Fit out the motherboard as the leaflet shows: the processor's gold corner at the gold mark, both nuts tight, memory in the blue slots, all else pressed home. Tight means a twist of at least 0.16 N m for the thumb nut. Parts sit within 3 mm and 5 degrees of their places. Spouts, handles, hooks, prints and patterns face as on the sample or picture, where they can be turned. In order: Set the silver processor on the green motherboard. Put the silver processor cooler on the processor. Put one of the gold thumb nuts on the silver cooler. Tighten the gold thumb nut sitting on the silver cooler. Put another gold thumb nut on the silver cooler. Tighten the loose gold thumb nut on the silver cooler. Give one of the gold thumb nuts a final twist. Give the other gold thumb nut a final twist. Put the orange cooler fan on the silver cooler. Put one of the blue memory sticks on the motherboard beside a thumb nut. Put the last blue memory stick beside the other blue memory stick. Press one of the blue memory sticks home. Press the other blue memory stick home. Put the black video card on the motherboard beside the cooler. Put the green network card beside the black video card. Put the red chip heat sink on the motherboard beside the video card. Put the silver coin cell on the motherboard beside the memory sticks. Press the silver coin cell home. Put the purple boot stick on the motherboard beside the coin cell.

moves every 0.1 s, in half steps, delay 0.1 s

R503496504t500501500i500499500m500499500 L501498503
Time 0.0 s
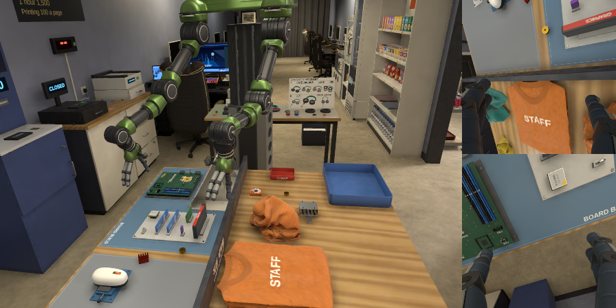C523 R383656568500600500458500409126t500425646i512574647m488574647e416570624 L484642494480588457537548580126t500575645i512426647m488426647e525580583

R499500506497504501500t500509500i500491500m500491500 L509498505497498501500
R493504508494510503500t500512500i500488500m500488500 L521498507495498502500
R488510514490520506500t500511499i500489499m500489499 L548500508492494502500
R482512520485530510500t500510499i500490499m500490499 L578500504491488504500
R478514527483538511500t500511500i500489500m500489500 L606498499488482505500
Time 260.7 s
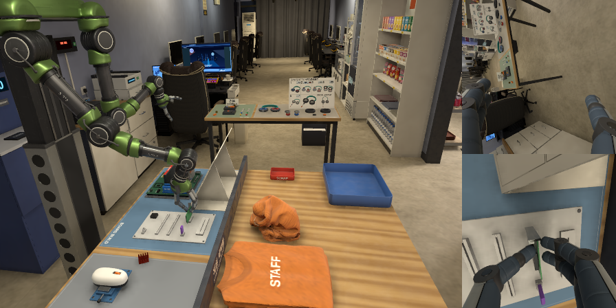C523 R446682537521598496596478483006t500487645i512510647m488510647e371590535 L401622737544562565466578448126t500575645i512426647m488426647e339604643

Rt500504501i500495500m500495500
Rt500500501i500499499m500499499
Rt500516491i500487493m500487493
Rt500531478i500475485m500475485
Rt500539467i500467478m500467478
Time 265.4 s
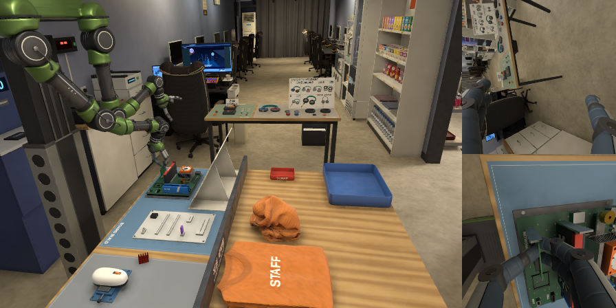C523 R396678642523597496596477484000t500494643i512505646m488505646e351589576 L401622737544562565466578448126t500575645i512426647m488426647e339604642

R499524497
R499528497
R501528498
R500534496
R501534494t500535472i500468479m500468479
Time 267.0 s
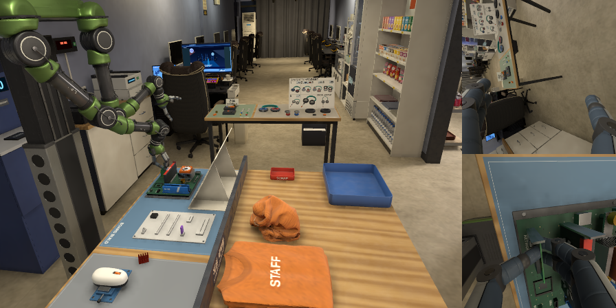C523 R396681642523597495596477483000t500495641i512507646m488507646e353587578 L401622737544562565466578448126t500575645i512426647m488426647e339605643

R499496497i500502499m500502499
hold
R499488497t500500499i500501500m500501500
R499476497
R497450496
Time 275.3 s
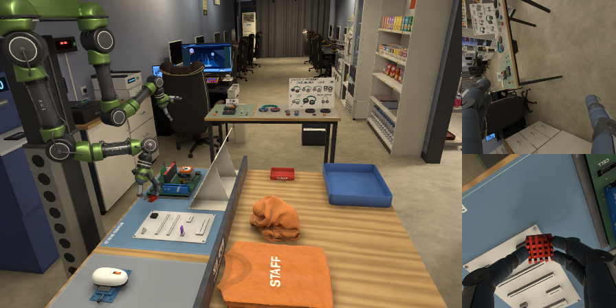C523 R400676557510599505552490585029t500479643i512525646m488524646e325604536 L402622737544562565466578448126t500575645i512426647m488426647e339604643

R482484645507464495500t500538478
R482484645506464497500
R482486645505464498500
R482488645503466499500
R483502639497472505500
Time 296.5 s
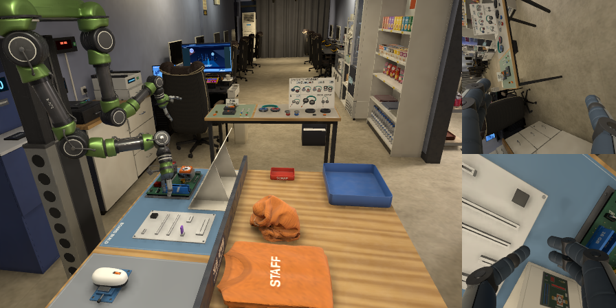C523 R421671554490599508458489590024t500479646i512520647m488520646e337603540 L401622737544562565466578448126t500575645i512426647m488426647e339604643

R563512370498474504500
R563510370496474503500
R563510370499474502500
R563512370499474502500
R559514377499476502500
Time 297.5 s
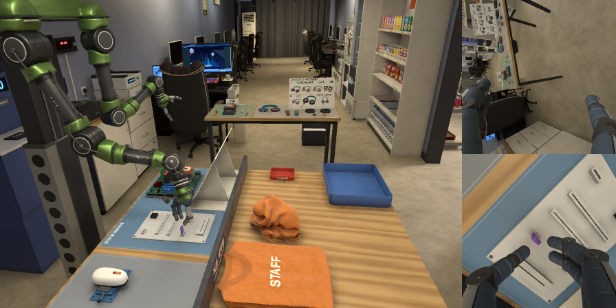C523 R443678510484599503434487574024t500479646i512520647m488520646e356597530 L402622737544562565466578448126t500575645i512426647m488426647e339604643

hold
hold
hold
R500508500
R500518500
R500528500
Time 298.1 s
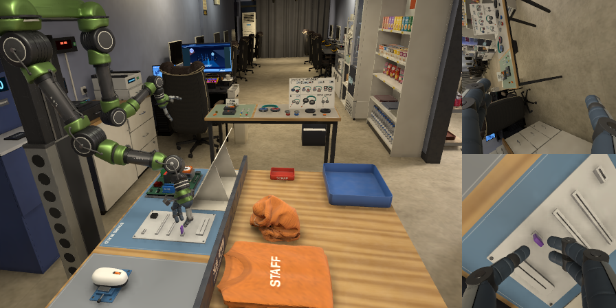C523 R443679509484599503434488574024t500479646i512520647m488520646e357597530 L401622737544562565466578448126t500575645i512426647m488426647e339604643

R499532502501500498500
R497532501
R497528501
R498518499
hold
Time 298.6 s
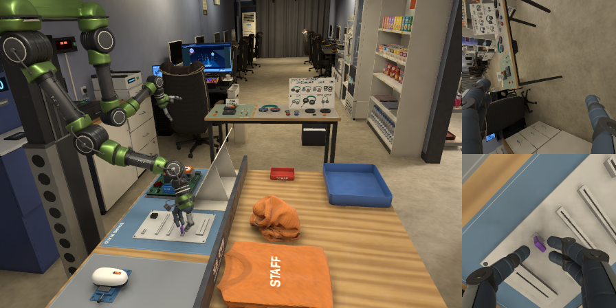C523 R443686510485599503433488574024t500479646i512520647m488520646e360596530 L401622737544562565466578448126t500575645i512426647m488426647e339604643

hold
Rt500504500i500496500m500496500
Rt500505500i500495500
Rt500505500i500495500m500495500
Rt500505500i500495500m500495500
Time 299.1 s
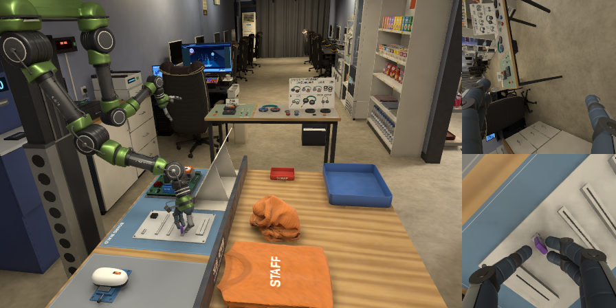C523 R443687510485599503433488574017t500483646i512517647m488517646e360595530 L401622737544562565466578448126t500575645i512426647m488426647e339604643

Rt500505500i500495500m500495500
Rt500505500i500495500m500495500
Rt500505500i500495500m500495500
Rt500505500i500494500m500495500
Rt500505500i500494500m500495500
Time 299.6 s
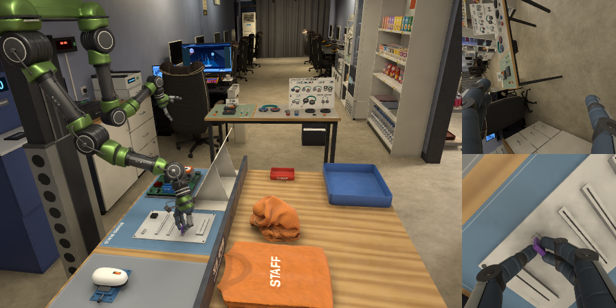C523 R443687510485599503433488574004t500490646i512510647m488510647e360595530 L401622737544562565466578448126t500575645i512426647m488426647e339604643

Rt500500499i500499499m500495500
Rt500509496i500491496m500494498
Rt500525484i500478488m500483490
Rt500537472i500467480m500473482
Rt500537469i500463476m500474481
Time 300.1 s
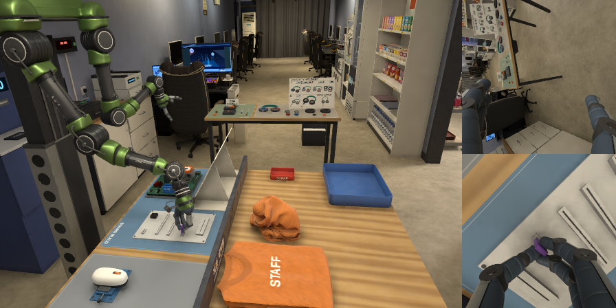C523 R443687510485599503433488574000t500494644i512509647m488502644e360595530 L401622737544562565466578448126t500575645i512426647m488426647e339604643

Rt500535472i500463475m500477484
Rt500534474i500462475
Rt500533474m500481486
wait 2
R500484500
R497472505
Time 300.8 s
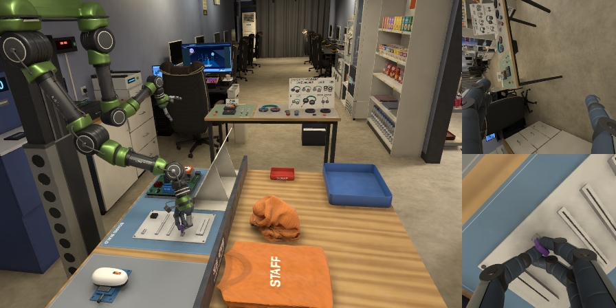C523 R443687510485599503434488574000t500496642i512510647m488495641e360595530 L401622737544562565466578448126t500575645i512426647m488426647e339604643

R483462527
R465462556
R443472587t500533475i500461474
R429480607501500503500
R423488620
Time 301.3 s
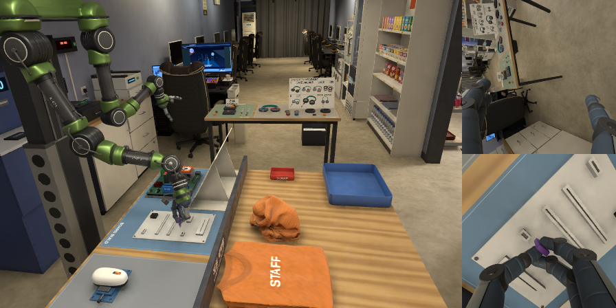C523 R439681517485599503433488574000t500496642i512510647m488495641e352599532 L402622737544562565466578448126t500575645i512426647m488426647e339604643

R421492623
R420494625
R420494625504500502500
R420492625
R420492625
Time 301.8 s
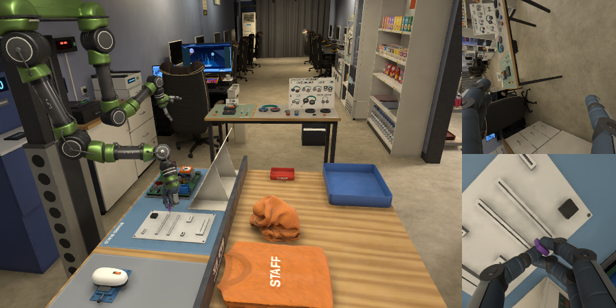C523 R424679542484599503434487574000t500496642i512510647m488495641e338603537 L401622737544562565466578448126t500575645i512426647m488426647e339604643

R420492625t500532476i500461473
R422492626
R422494626
R422494626504500502500
R422492626
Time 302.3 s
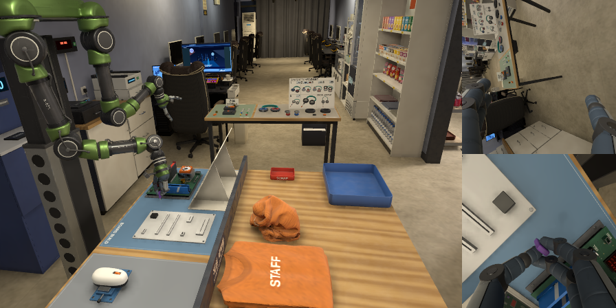C523 R408678567484599504433487573000t500496642i512509647m488495641e330604539 L401622737544562565466578448126t500575645i512426647m488426647e339604643

R423492624
R425494619i500461472
R431500608503500504500
R449512579
R468524546
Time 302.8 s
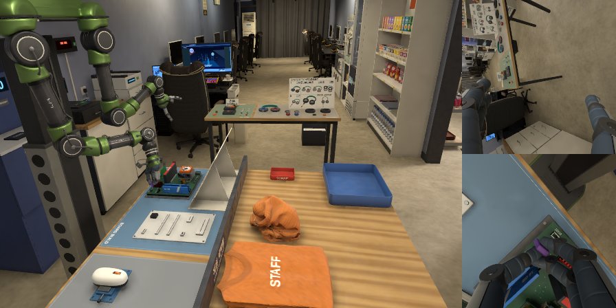C523 R393677592484599505434486573000t500496642i512509647m488495641e330604543 L401622737544562565466578448126t500575645i512426647m488426647e339604643

R487522520
hold
hold
Rt500532477i500460471
hold
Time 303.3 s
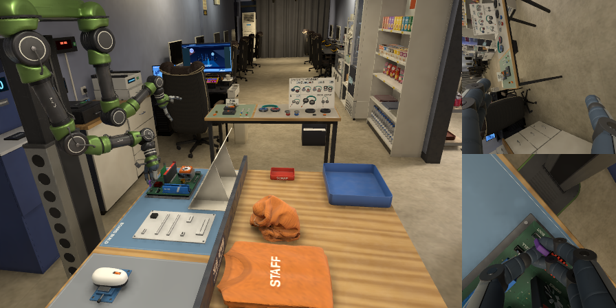C523 R389680598482598505434484573000t500496642i512509647m488495641e331603546 L401622737544562565466578448126t500575645i512426647m488426647e339604643

hold
R497502496500506500500
R496506495500512500500
R495510493500514500500
R497514494500512500500
R496516495
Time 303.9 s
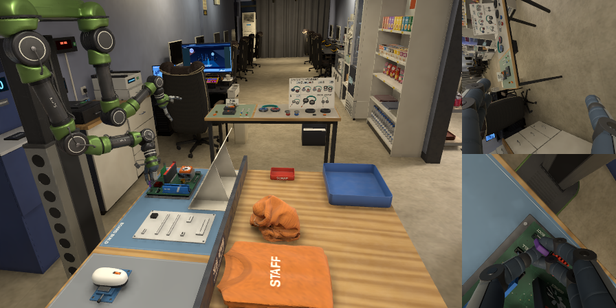C523 R389681598483598506437484576000t500496642i512509647m488495641e331603546 L401622737544562565466578448126t500575645i512426647m488426647e339604643

R496518498
R496518498t500531478i500460470
R496520498
R493524496
R491526495
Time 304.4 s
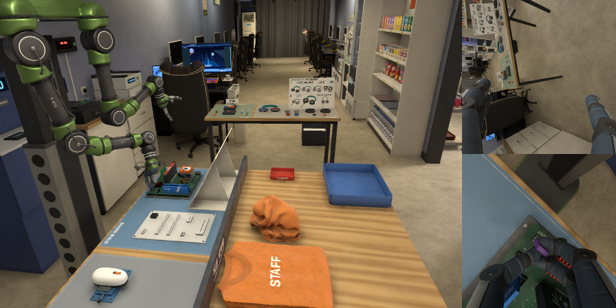C523 R389684598483598506440484578000t500496642i512509646m488495641e332603546 L401622737544562565466578448126t500575645i512426647m488426647e339604643

R491524495
Rt500535472i500464478
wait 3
R492510498
R492506498t500527481i500471484m500486490
R494504499t500510495i500489496m500495497
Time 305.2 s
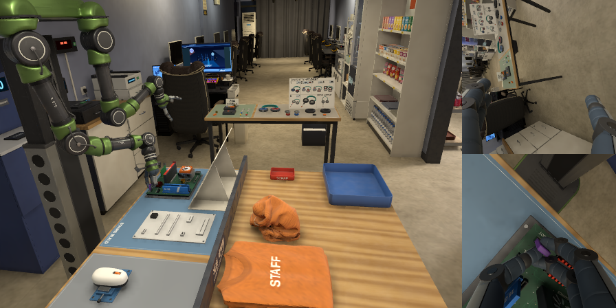C523 R389686597483598507440484578000t500497641i512510646m488495640e332603546 L401622737544562565466578448126t500575645i512426647m488426647e339604643

R495502497t500499500i500501500m500501500
R496502498t500498500i500501500m500502500
R496502498t500497500i500502500m500502500
Rt500496500i500503500m500503500
R496498498t500490502i500508499m500515503
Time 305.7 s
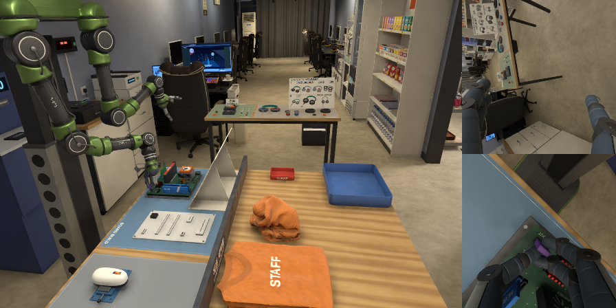C523 R389686597483598506440484578000t500494642i512513647m488498641e332603546 L401622737544562565466578448126t500575645i512426647m488426647e339604643

R496492498t500488503i500508499m500518505
R496482498t500490503i500504500m500516505
R498470499t500494502m500513504
R498458499i500499500m500507502
R498458499i500499500m500503501
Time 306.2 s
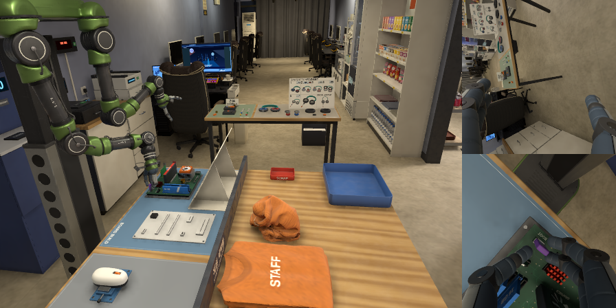C523 R389684597483598507440484578020t500482645i512520647m488516646e331603546 L401622737544562565466578448126t500575645i512426647m488426647e339604643

R498466499
R496480498
hold
hold
hold
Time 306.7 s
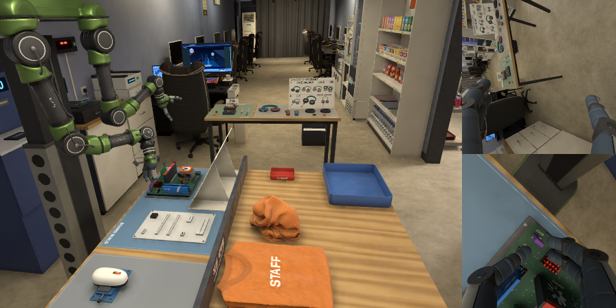C523 R389678597483598506440484578022t500481645i512519647m488519647e330603545 L401622737544562565466578448126t500575645i512426647m488426647e339604643

hold
R499488497t500491500i500508500m500508499
R499476497t500485500i500514500m500514499
R496450495m500512500
R489428491t500493500
R477410480
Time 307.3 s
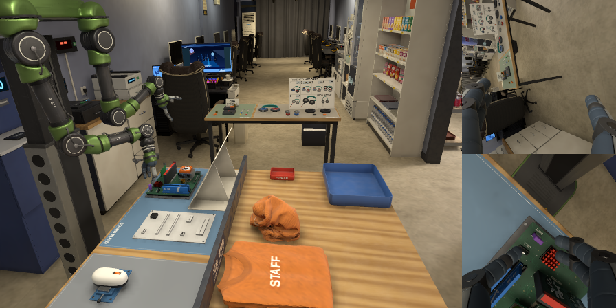C523 R389673597483598506440484578047t500467645i512531647m488531647e330603544 L402622737544562565466578448126t500575645i512426647m488426647e339604643

R463400468
R456404460
R456414460
R464434466
R474454477
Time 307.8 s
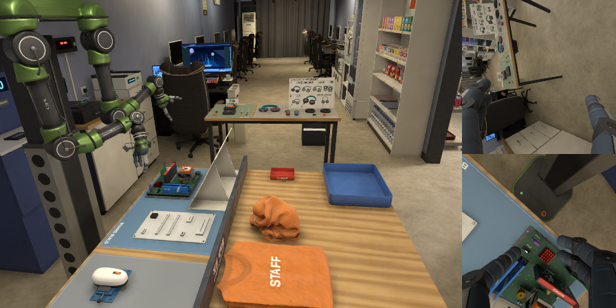C523 R382655591483598507440484578050t500466645i512533647m488532647e324604537 L401622737544562565466578448126t500575645i512426647m488426647e339604643

R484474487
hold
hold
hold
hold
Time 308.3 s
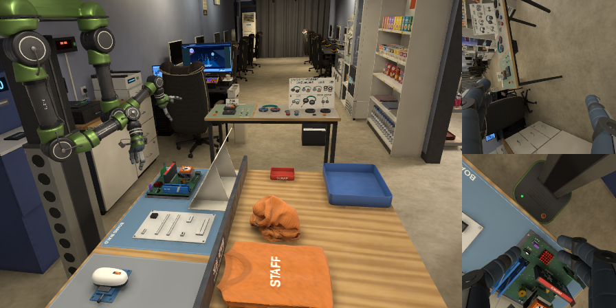C523 R379650589483598506440484578050t500466645i512533647m488532647e322604535 L401622737544562565466578448126t500575645i512426647m488426647e339604643

hold
hold
hold
hold
hold
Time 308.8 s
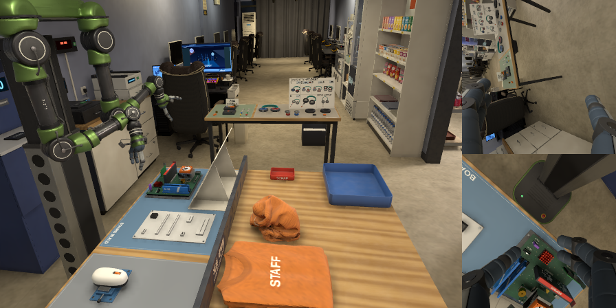C523 R379650589483598506440484578050t500466645i512533647m488532647e322604535 L401622737544562565466578448126t500575645i512426647m488426647e339604643

done
